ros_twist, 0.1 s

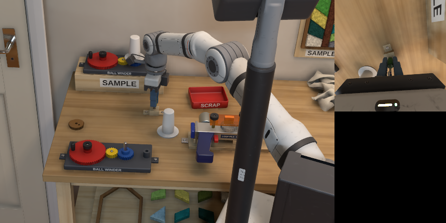R 474 599 48, -1 0 -100, 98 17 -1, 14. Camera -975 -23 1111, 76 30 -57, 39 -92 4

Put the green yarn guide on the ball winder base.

twist: {linear: {x: -0.007, y: -0.005, z: 0.057}, angular: {x: 0.00, y: 0.00, z: 0.00}}
gripper: {position: 0.000}
